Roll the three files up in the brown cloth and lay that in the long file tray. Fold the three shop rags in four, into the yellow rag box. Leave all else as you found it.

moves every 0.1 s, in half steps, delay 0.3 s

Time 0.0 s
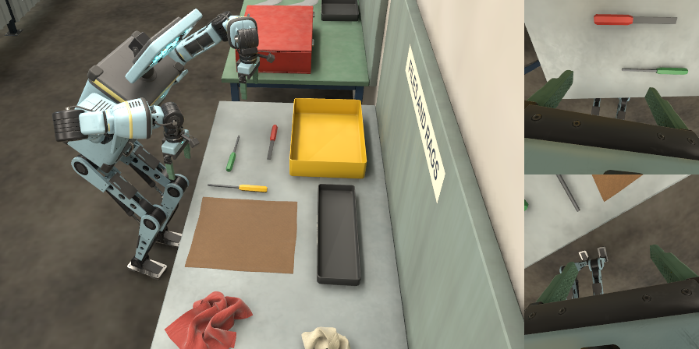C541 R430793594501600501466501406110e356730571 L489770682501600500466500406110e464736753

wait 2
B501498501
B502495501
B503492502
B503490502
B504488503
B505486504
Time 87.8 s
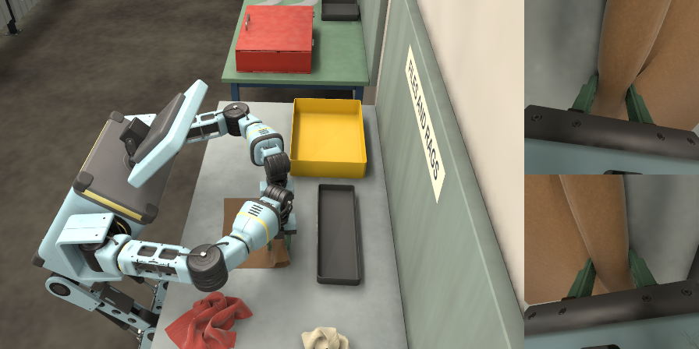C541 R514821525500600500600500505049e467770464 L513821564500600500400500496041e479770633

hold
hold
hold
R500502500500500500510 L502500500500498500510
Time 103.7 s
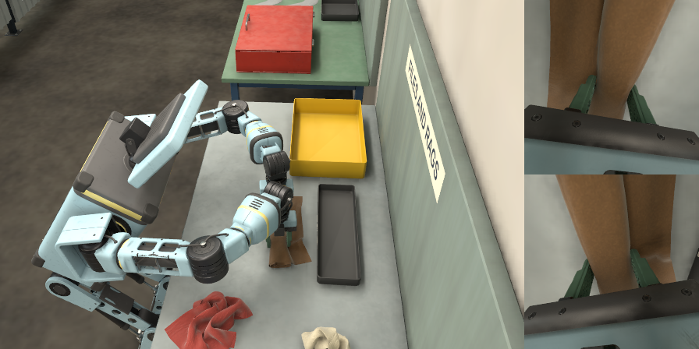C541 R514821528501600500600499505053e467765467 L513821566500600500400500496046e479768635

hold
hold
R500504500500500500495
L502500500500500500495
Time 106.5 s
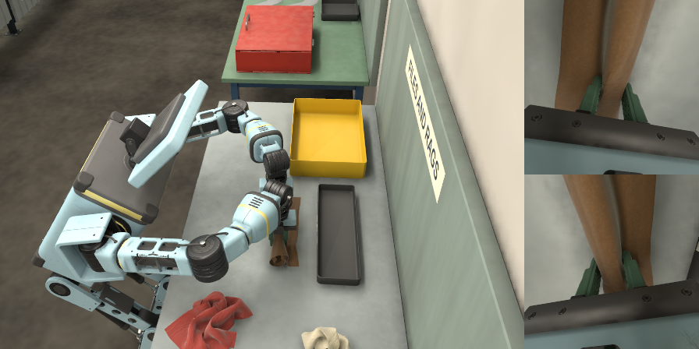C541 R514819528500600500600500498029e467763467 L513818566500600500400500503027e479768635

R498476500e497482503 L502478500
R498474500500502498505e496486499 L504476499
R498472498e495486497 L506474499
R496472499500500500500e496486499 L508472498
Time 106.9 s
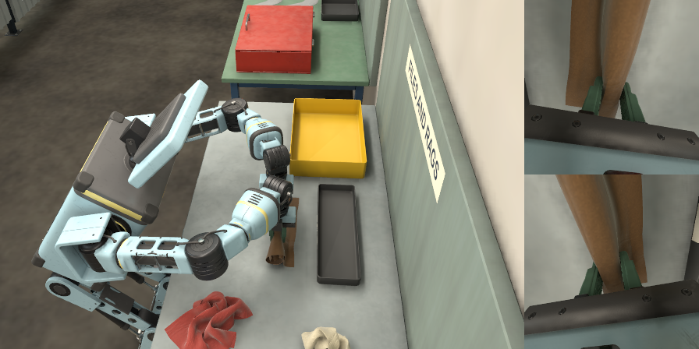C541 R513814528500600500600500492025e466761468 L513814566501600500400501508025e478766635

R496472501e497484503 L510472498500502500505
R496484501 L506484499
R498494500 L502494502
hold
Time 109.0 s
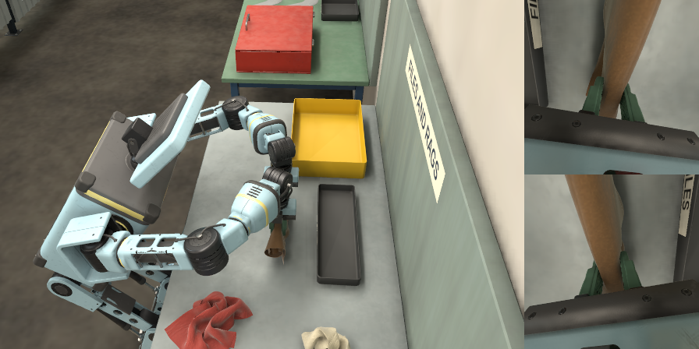C541 R515807528500600500600500492025e468757467 L518807565500600500400500509025e481763633

B510500500
B510500500
B510500500
B510501499
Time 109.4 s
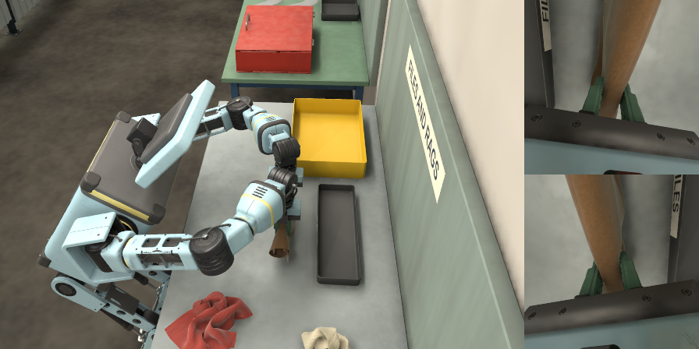C541 R519807528500600500600500492025e472757467 L522807565500600500400500510025e485763633

B509501500
B508500500
B507500500
B506500499
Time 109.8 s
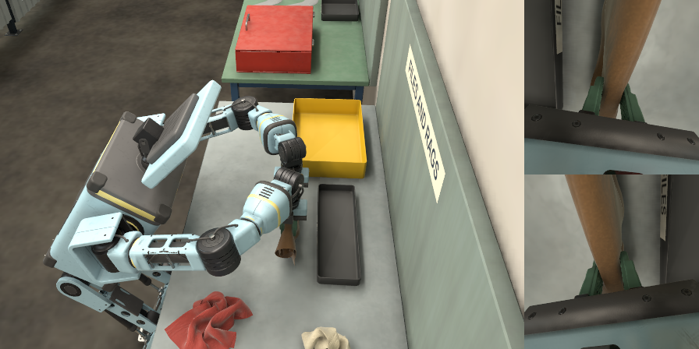C541 R523807527500600500600500491025e476757467 L526807565500600500400500510025e489763632

B505500500
B503500500
B502500500
hold
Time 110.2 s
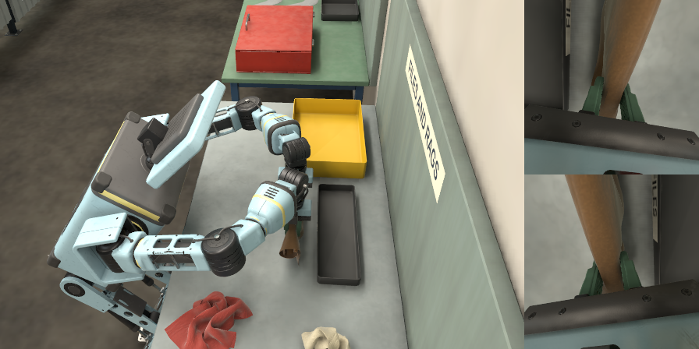C541 R526807527500600500600500491025e479757466 L529807564500600500400500510025e492763632

B501500500
B503500500
B505501500
B506501500
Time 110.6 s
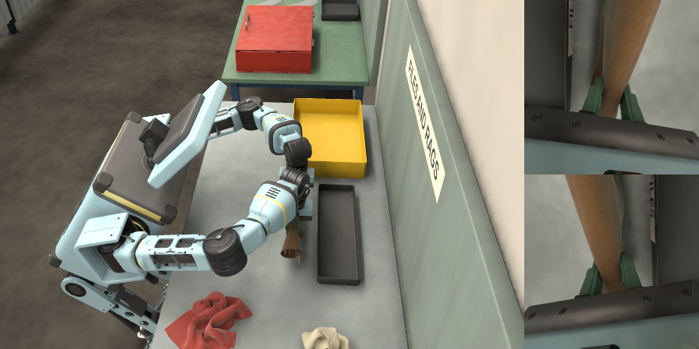C541 R526807527500600500600500491025e479757466 L530807564500600500400500510025e493763632

B508500499
B509500499
B509500500
B509500500
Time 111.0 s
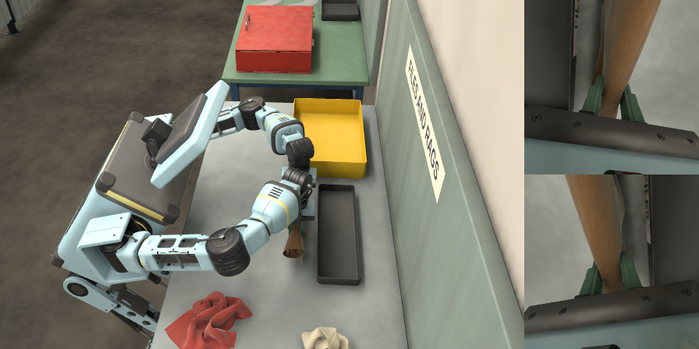C541 R529807527500600500600500491025e482757466 L532807564500600500400500510025e495763632

B510500500
B510501500
B510501500
B509500499
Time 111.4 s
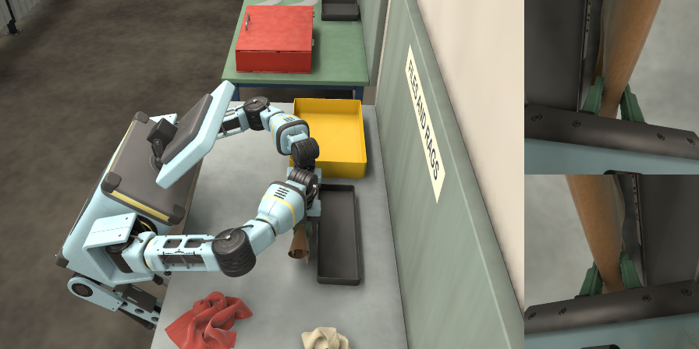C541 R533807526500600500600500491025e486757466 L536807564500600500400500510025e500763631

B508500499
B507500500
B506500500
B505500500
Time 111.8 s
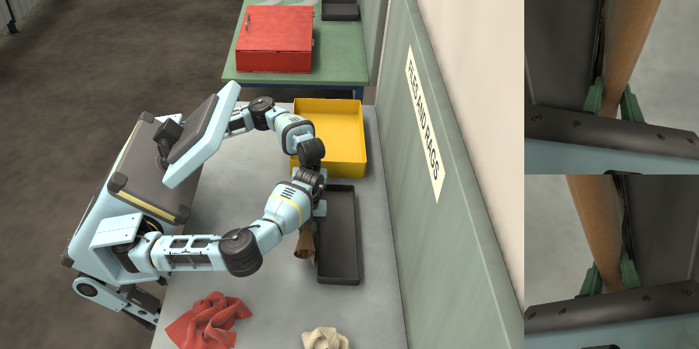C541 R537807526500600500600500491025e490757466 L541807563500600500401500510025e504763631

hold
B501500500
B502501500
B504501500
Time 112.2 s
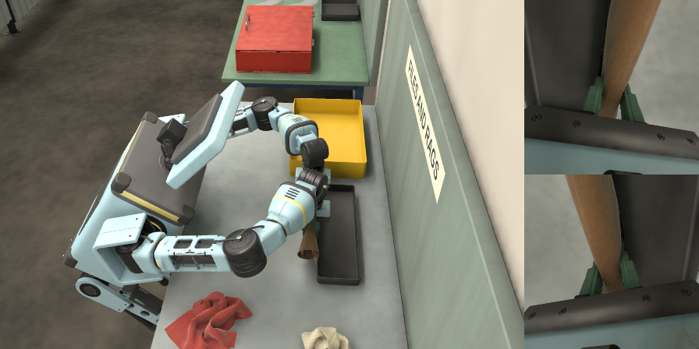C541 R540807526500600500600500491025e492757465 L543807563500600500401500510025e506763631

B506500500
B506500500
hold
hold
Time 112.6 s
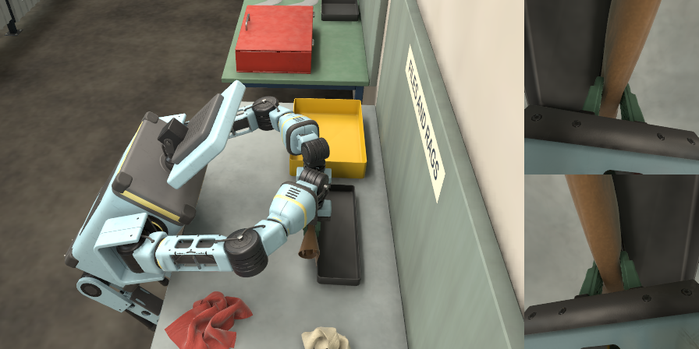C541 R541807526500600500600500491025e493757465 L544807563500600500401500510025e507763631

hold
hold
hold
hold
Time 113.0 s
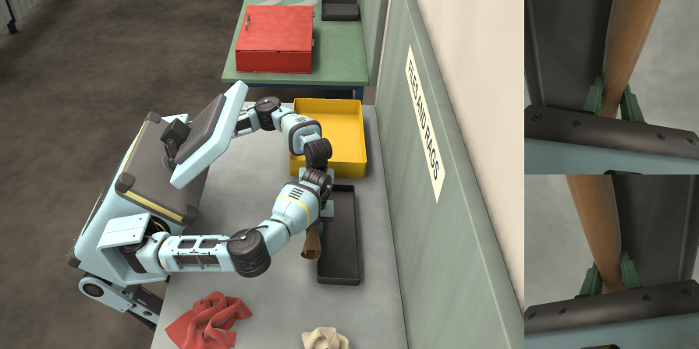C541 R542807526500600500600500491025e494757465 L545807563500600500401500510025e508763631

hold
R516502499 L516502499
R532504497 L532504497500498500500
R536508496 L538508496
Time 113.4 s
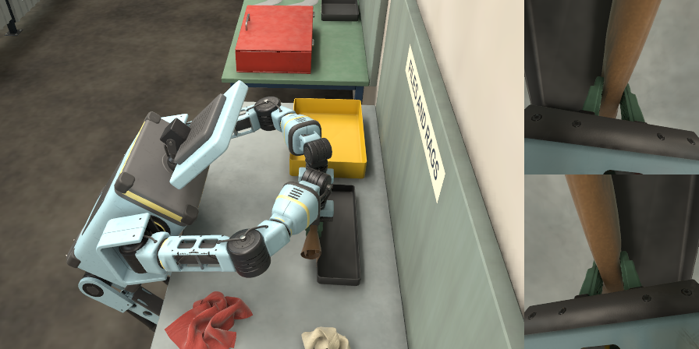C541 R542807526500600500600500491025e494757465 L545807563500600500401500510025e508763631

R534508497 L534508497
R530508497500500500500 L530510497
R528510498 L530510497
R528512498 L528512498
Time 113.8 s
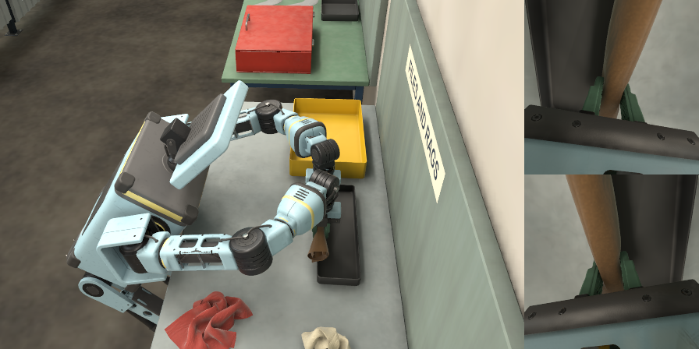C541 R549809525500600500600500491025e496759470 L552808562500600500400500509025e509764626

R526512498 L524512499
R522514499500500502500 L522514499500498502500
R518516498501500504500 L518516498
R516516499501500504500 L516518499501500504500
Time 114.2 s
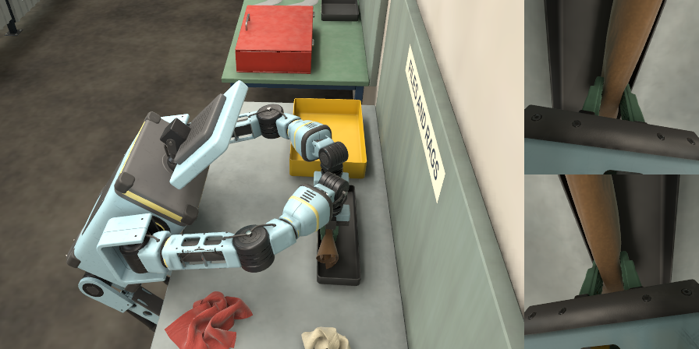C541 R555811525500600500600500491025e497762474 L558811562500600500400500509025e510766622

R514516499501500504500 L514518499501500504500
R512516499 L512516499
R510514500500500502500 L512514499500500502500
R510512498 L510514500
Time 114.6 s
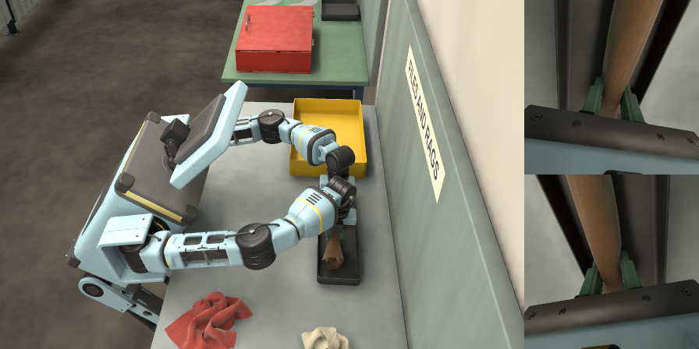C541 R559815524497600501600503491025e499765478 L562815562497600500400497509025e511768617

R508516498498500502500 L508514500500500502505
hold
R504514499 L504506499
L504506499
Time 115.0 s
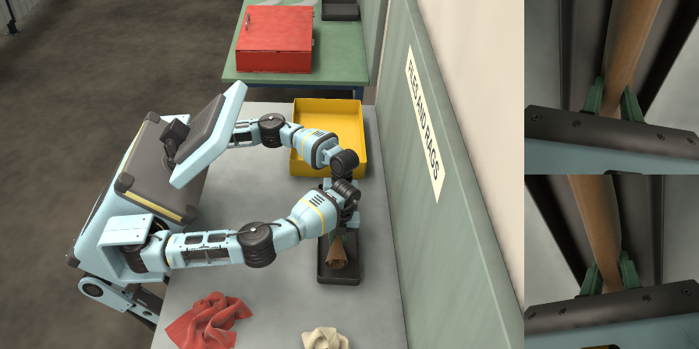C541 R561817524495600501599505491025e499767482 L564818561495600500401495509024e511770614

hold
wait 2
R500508498500500502504 L502502500500500500492
R500504498500500502510 L502500500500500500510
R500502498500500500504 L502500500500500498503
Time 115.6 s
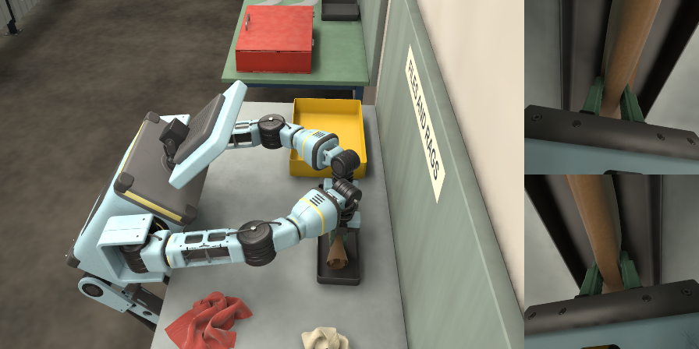C541 R561817524495600500599505491025e499767482 L564818561495600501401495509024e511770614

R500502500500500500513 L500500500500500498507
R498500500
R498500500500500498512 L498500500500500500514
L500500500
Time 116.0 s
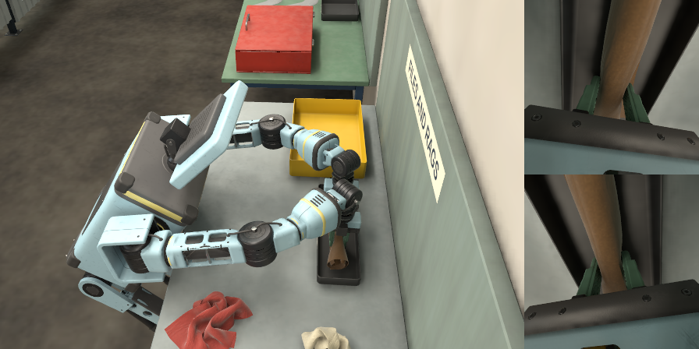C541 R561817524495600500599505491029e499767482 L564818561495600501401495509028e511770615

R500500500500500500509 L500500498500500498509
hold
R498502500500500500509e500492498 L500500502500498498510
R500500500500500498500 L500500502e500492502
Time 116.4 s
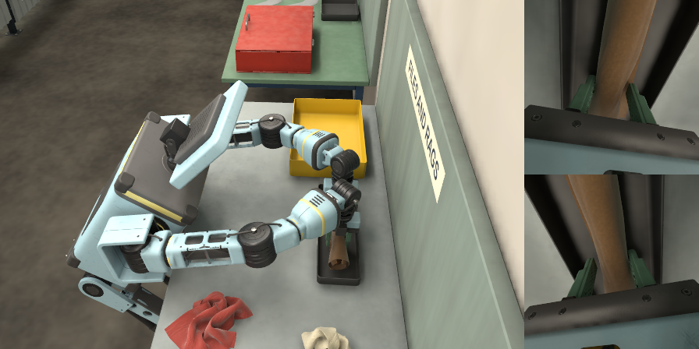C541 R561817524496600500600504491054e499767481 L564818561495600501401495509053e511770615

R500498500 L500498500
R498492500500500498500 L498490498
R498484500500500498503 L498484500500500498500
R498470500501500496500 L498470500499500496500
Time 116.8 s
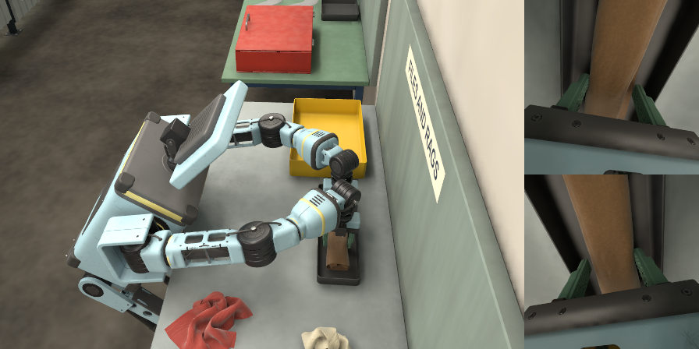C541 R561817524496600500600504491066e499766481 L564818561497600500400497508066e511769616

R498460500 L498458500499500496504
R498450498500500498500 L498448500
R498450500500500498500 L498450500500500498500
R498470500500500498500 L498468500
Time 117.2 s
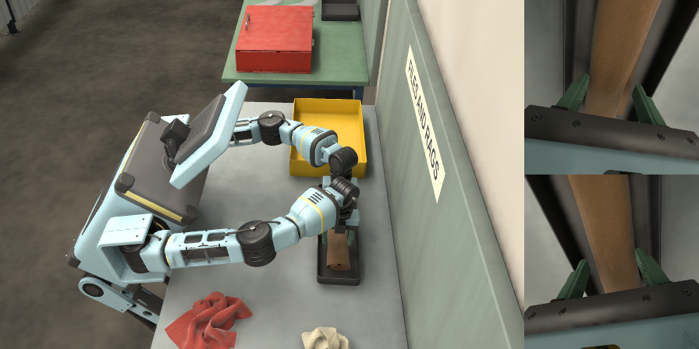C541 R560813524499600500600501491069e498763479 L564813561499600500400499508066e511766617

hold
R500500500
hold
hold
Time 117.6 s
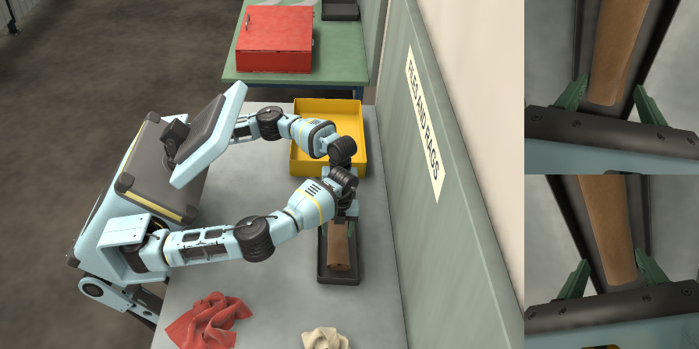C541 R560804524500600500600500491069e498759480 L563804562500600500400500509070e510763616

hold
R490486500499500494500 L490486500501500494500
R478472501499500488500 L478472501499500488500
R471464500499500486500 L472462502499502486500e490472539
R474468502499500488500 L474468502499500488500
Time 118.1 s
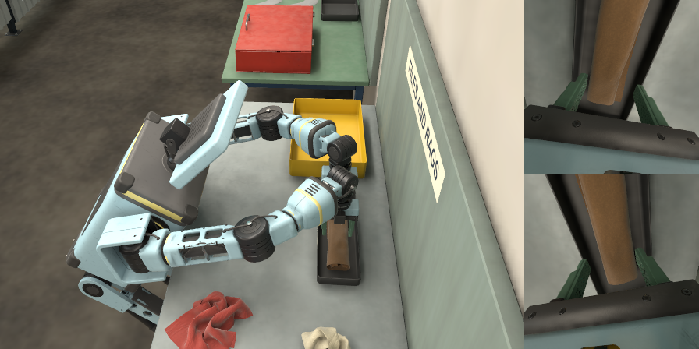C541 R560804524501600500600499491069e497759478 L563804562500600500400500508070e510762618

R486482501 L486482501
R496496501500500498500e495490495 L496496501500500498500
hold
hold
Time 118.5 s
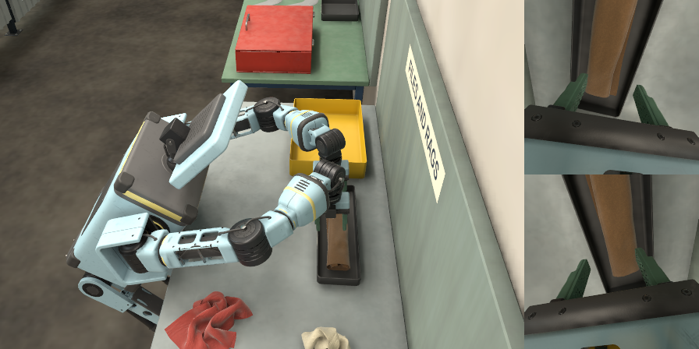C541 R554797525510599499599490491069e495754471 L558797562510599499401510508070e508758625

R500498500
hold
R488496482502508500500
R465488452504522499500
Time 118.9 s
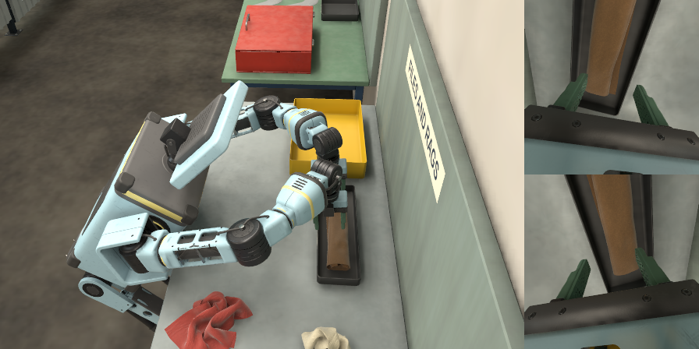C541 R554797525511599499599489491069e494753471 L557797562511599499401511509070e508758625

R450482429506534499496
R444480424506538499500e457484409
R444482424504536499497e452484414
R445482426504536499500e449488419
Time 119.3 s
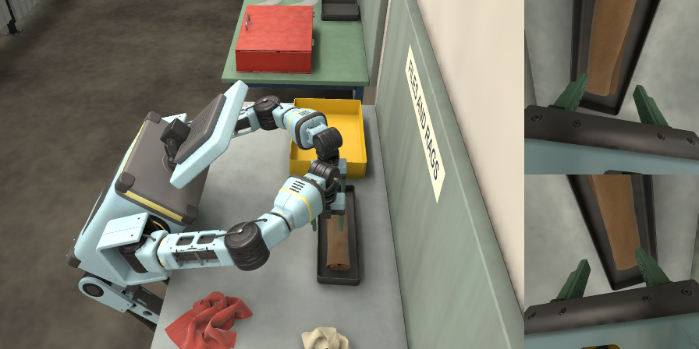C541 R549795518511599500597489480068e490752459 L558797562511599499401511509070e508758625

R445482426506538499497 L500500500
R444482424506538499500
R445482426504536499500
R445482426504536499500
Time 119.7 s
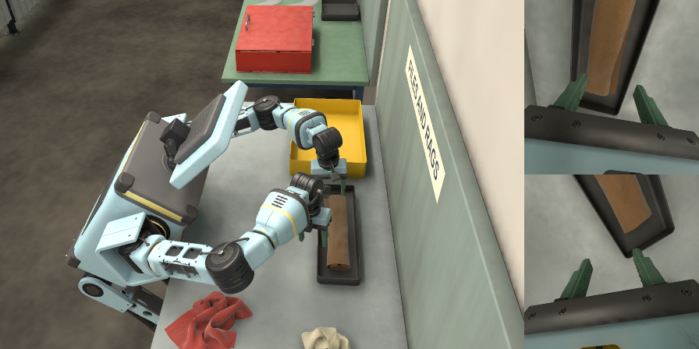C541 R537791501513599500587489453059e479749441 L558797562511599499401511509070e508758625

R445482426504536499495e434500441
R445482426506536501500
R445482426506536501497
R445482426504536499500
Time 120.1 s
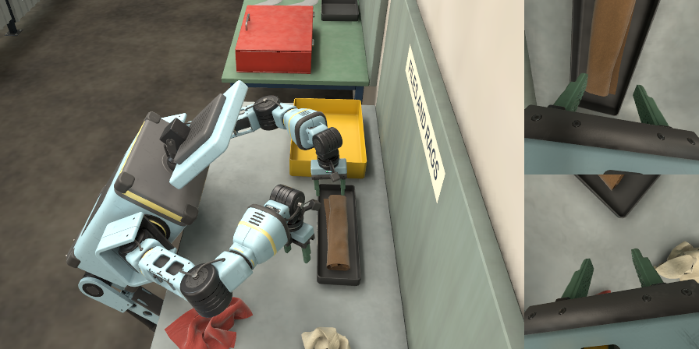C541 R524787485514599500570490430054e465750427 L557797562511599499401511509070e508758625

R445480426504536499497e437528457
R445482426504536499500e438532460
R447482426504536499500e439534464
R446480424506538499500e440538468
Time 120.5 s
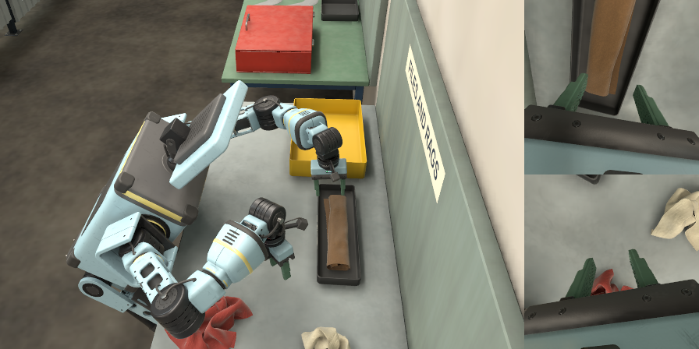C541 R512783469515599500548493413048e450754416 L557797562511599499401511509070e508758625

R447482426506536499495
R445484426504536499500
R450484433504534499497
R461486445502528500500
